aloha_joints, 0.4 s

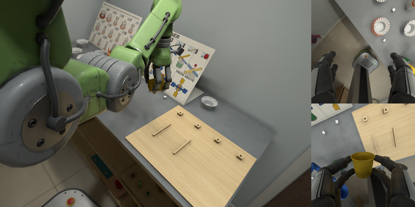R joints -13 -18 74 55 121 147 -107, 477 -108 199, 0 -1 -100, -49 -87 1, 49, tips 18 -32 146, 18 33 147, -18 28 146, -18 -28 146. L joints 34 -35 89 61 113 156 -151, 374 395 234, 0 0 -100, 64 -77 0, 126, tips 18 74 147, 18 -74 147, -18 -74 147, -18 74 147. Torso joints 806. Base. Camera -10 -399 568, 67 38 -63, 57 -81 12
[0.593, -0.605, 1.559, 1.066, 1.966, 2.731, -2.642, 1.00, 0.018, 0.074, 0.147, 0.018, -0.074, 0.147, -0.018, -0.074, 0.147, -0.018, 0.074, 0.147, -0.225, -0.307, 1.295, 0.968, 2.103, 2.559, -1.872, 0.39, 0.018, -0.032, 0.146, 0.018, 0.033, 0.147, -0.018, 0.028, 0.146, -0.018, -0.028, 0.146, 0.806, 0.000, 0.000, 0.000]

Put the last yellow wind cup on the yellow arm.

[0.593, -0.605, 1.559, 1.066, 1.967, 2.731, -2.642, 1.00, 0.018, 0.074, 0.147, 0.018, -0.074, 0.147, -0.018, -0.074, 0.147, -0.018, 0.074, 0.147, -0.416, -0.275, 1.321, 0.884, 2.159, 2.495, -2.146, 0.37, 0.018, -0.032, 0.147, 0.018, 0.032, 0.146, -0.018, 0.026, 0.146, -0.018, -0.026, 0.147, 0.806, 0.000, 0.000, 0.000]
